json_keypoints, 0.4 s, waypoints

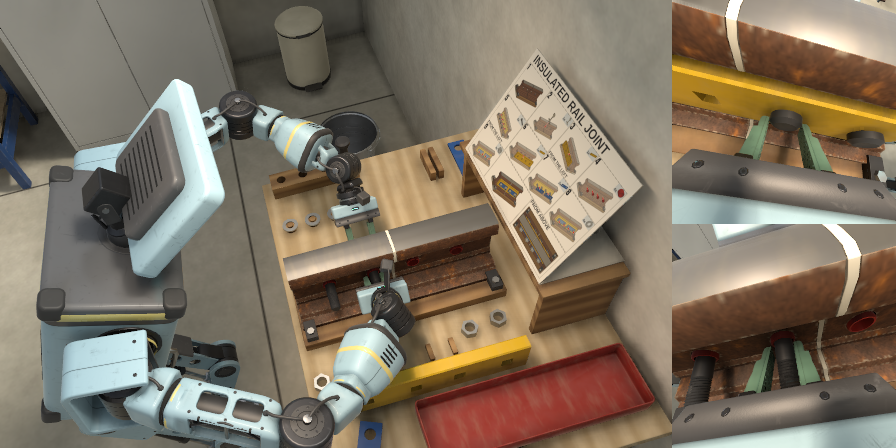R 573 -24 99, 0 81 -58, 100 0 0, 28. L 573 69 102, 2 -70 -71, -100 -3 0, 41. Base. Camera 452 -761 1316, 4 61 -79, 97 -22 -12
{"right": {"points": [573.1, -121.3, 168.9, 548.5, -24.0, 99.0, 596.8, -23.7, 99.0]}, "left": {"points": [570.6, 153.1, 188.1, 542.0, 68.5, 102.4, 603.3, 70.0, 102.3]}, "base": [0.0, 0.0, 0.000]}

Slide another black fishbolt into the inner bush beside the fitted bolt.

{"right": {"points": [571.0, -121.5, 169.6, 541.8, -23.5, 99.8, 602.0, -23.9, 100.0]}, "left": {"points": [571.0, 153.9, 186.9, 535.5, 67.8, 102.6, 609.8, 69.8, 102.0]}, "base": [0.8, 0.1, 0.000]}
